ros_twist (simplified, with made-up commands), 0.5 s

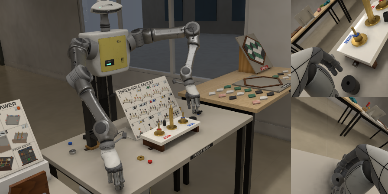R 813 -531 18, 0 0 -100, 91 -40 0, 26, tips 15 29 133, 26 72 135, 7 71 135, -11 44 68. L 598 211 86, 0 0 -100, -91 41 0, 61, tips 12 -12 134, 25 -90 135, 7 -90 135, -11 -43 71. Base. Camera 1692 -1121 717, -72 63 -30, 67 74 -6

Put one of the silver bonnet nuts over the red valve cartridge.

right_twist: {linear: {x: -0.035, y: 0.090, z: 0.063}, angular: {x: -0.01, y: 0.00, z: 0.28}}
right_gripper: {position: 0.011}
right_thumb: {thumb_x: 0.000, thumb_y: 0.000, thumb_z: 0.000}
right_index: {index_x: 0.000, index_y: 0.000, index_z: 0.000}
right_middle: {middle_x: 0.000, middle_y: 0.000, middle_z: 0.000}
right_ring: {ring_x: 0.000, ring_y: 0.002, ring_z: -0.008}
left_twist: {linear: {x: 0.000, y: 0.000, z: 0.000}, angular: {x: 0.00, y: 0.00, z: 0.00}}
left_gripper: {position: 0.061}
left_thumb: {thumb_x: 0.000, thumb_y: 0.000, thumb_z: 0.000}
left_index: {index_x: 0.000, index_y: 0.000, index_z: 0.000}
left_middle: {middle_x: 0.000, middle_y: 0.000, middle_z: 0.000}
left_ring: {ring_x: 0.000, ring_y: 0.000, ring_z: 0.000}
cmd_vel: {linear: {x: 0.000, y: 0.000}, angular: {z: 0.000}}
